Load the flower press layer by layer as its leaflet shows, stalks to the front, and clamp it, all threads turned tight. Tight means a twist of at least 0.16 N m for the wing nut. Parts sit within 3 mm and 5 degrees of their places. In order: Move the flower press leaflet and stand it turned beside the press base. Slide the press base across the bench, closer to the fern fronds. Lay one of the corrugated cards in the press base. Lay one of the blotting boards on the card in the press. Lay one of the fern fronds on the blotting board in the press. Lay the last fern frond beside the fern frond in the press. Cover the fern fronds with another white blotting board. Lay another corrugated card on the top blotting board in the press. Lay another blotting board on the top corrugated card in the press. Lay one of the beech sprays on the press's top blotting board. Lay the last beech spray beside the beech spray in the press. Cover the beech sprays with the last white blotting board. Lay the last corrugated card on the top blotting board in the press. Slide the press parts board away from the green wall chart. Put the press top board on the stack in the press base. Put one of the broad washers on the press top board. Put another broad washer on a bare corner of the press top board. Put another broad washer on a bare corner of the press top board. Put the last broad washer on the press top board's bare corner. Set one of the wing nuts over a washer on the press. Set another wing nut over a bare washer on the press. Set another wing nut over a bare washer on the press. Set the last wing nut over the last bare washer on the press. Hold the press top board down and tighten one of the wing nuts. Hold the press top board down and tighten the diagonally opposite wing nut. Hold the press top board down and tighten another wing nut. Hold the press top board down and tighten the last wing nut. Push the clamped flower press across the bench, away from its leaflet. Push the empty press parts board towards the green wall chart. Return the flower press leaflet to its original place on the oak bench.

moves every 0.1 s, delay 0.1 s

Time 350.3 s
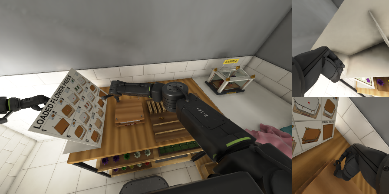C546 R452628366500600500463500593006t515524591i515548592m505537555r492535550l482534545e530569315 L375608333530592525429539441000t517463568i515460604m505463563r491466556l481467551e377563246 E490546

R501504499e497510497
R501505499e496509497
R502506498e497507498
R502506498e497506498
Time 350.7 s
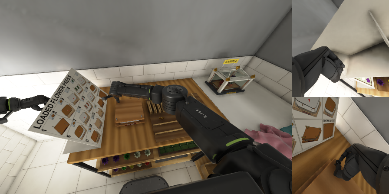C546 R452630367500600500463500593006t515524591i515549592m505537555r492535550l482534545e530572315 L375608333530592525429539441000t517463568i515460604m505463563r491466556l481467551e377564246 E490546

R502505498
R501504498500500500500
hold
hold
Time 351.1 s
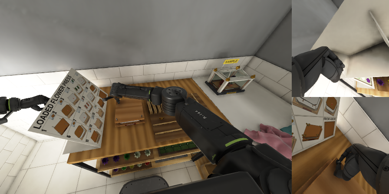C546 R452632366501600500463500593006t515524591i515549592m505537555r492535550l482534545e530573314 L375608333530592525429539441000t517463568i515460604m505463563r491466556l481467551e377564246 E490546

hold
Ri501496498
Rt500501500i500499500
Rt500499500i500501500
Rt500498500i500501500
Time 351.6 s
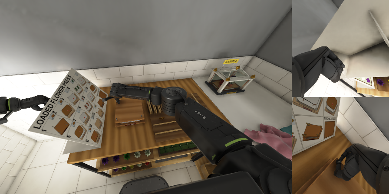C546 R452632366501600500463500593006t515525591i515549592m505537555r492535550l482534545e530573314 L375608333530592525429539441000t517463568i515460604m505463563r491466556l481467551e377564246 E490546

R502499499t500497500i500502500
Rt500497500i500503500
Rt499496500i499508499m500500502r500500502l500500501
Rt500498500i499506499m500499504r500499502l500499502
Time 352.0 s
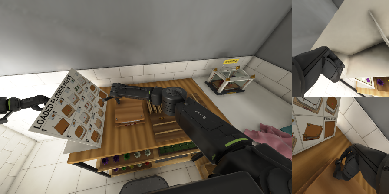C546 R452632366501600500463500593012t514521591i515553592m505537556r492535550l482534546e530573314 L375608333530592525429539441000t517463568i515460604m505463563r491466556l481467551e377564246 E490546

Rt500501500m500500505r500498503l500499503
Rm500500504r500499503l500499502
Rm500500503l500499502
Rl500500501
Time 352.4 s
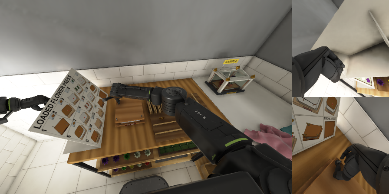C546 R452632366501600500463500593012t514522591i514557591m505537562r492533554l482533549e530573314 L375608333530592525429539441000t517463568i515460604m505463563r491466556l481467551e377564246 E490546

Rr500500501l500500501
Rl500500501
Rr500501501
hold
R501499499t500497500i500503500
R501497499
R501494499
R504488499500499500500
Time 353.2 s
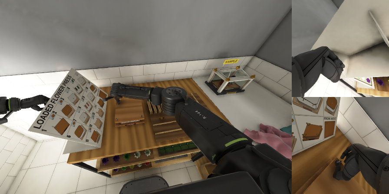C546 R452631366501600500463500593016t514519590i514560591m505537562r492534555l482533550e530573314 L375608333530592525429539441000t517463568i515460604m505463563r491466556l481467551e377564246 E490546

R511483498500497500500
R526482495500493500500
R543485492500488500500
R561491488500483500500
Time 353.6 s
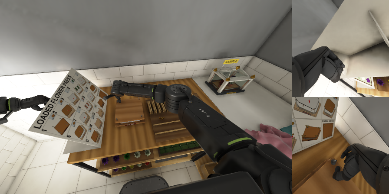C546 R458626366501600501458500591017t514519591i514560591m505537562r492534555l482533550e542570318 L375608333530592525429539441000t517463568i515460604m505463563r491466556l481467551e377564246 E490546

R573495486499480500500e584494503
R579498484499478500500e586492495
R581499483499477500500e583490487
R581500483498477500500
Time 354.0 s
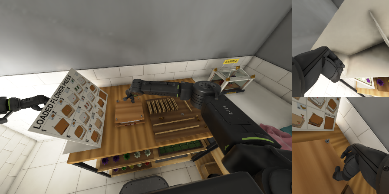C546 R482624361500600502437499578017t514519591i514560591m505537562r492534555l482533550e572568317 L374608333530592525429539441000t517463568i515460604m505463563r491466556l481467551e376564246 E490546

R581502483498477500500
R580505484498478500500
R580509484499478500500
R580512484499478500500
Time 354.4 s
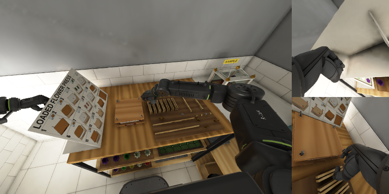C546 R511625356500600501418500557017t514519591i514560591m505537562r492534555l482533550e597565306 L374608333530592525429539441000t517463568i515460604m505463563r491466556l481467551e376564246 E490546

R580515484499478500500
R579516485499478500500
R578516485499478500500
R575516485499479500500e524500470
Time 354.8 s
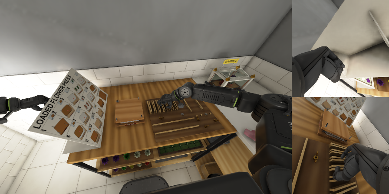C546 R539631351500600501406500533017t514519591i514560591m505537562r492534555l482533550e612566292 L374608333530592525429539441000t517463568i515460604m505463563r491466556l481467551e376564246 E490546

R570514486499480500500e517499477
R555511489499484500500
R539508492499489500500
R522505495500494500500
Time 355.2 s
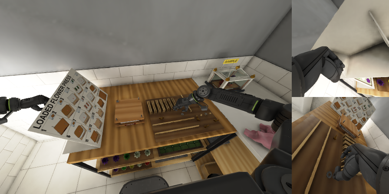C546 R561635346500600500401500511017t514519591i514560591m505537562r492534555l482533550e617566285 L374608333530592525429539441000t517463568i515460604m505463563r491466556l481467551e376564246 E490546

R510502498500497500500
hold
hold
hold
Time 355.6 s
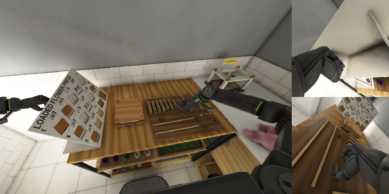C546 R565636346500600500400500507017t514519591i514560591m505537562r492534555l482533550e617566284 L374608333530592525429539441000t517463568i515460604m505463563r491466556l481467551e376564246 E490546

hold
hold
R499500499
hold
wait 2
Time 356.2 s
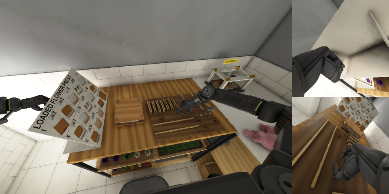C546 R565637346500600500400500507017t514519591i514560591m505537562r492534555l482533550e617566284 L374608333530592525429539441000t517463568i515460604m505463563r491466556l481467551e376564246 E490546

R499504501
R498509503
R498514503
R499516502
R500514500
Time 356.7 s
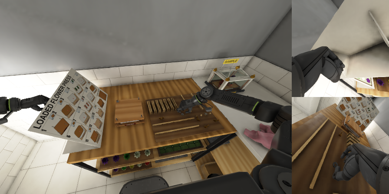C546 R564640347500600500400500507017t514519591i514560591m505537562r492534555l482533550e616568286 L374608333530592525429539441000t517463568i515460604m505463563r491466556l481467551e376564246 E490546

R501510499
hold
R500502499
hold
